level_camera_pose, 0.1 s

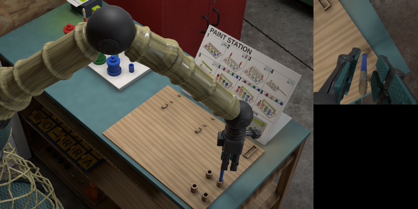R 237 1255 907, 0 100 0, -10 0 -100, 30. Base. Camera 1407, 0 73 68, 100 0 0
R559814477500600500490500400030 B500500500

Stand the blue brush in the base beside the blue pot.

R559821476500600500490500400030
